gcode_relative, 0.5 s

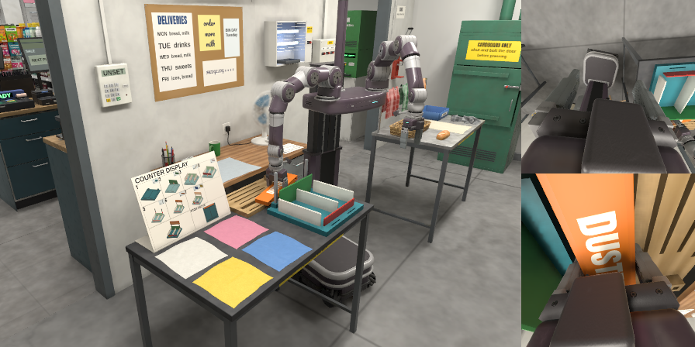R 82 -518 42, -8 12 -99, -93 -36 3, 79. L 458 -25 293, 0 0 -100, 0 -100 0, 94. Base. Camera 1468 -1557 832, -77 52 -37, 56 83 -1

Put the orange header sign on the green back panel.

T1 G91 G1 X0.4 Y0.4 Z14.3 A0.0 B0.0 C0.0 S69.2
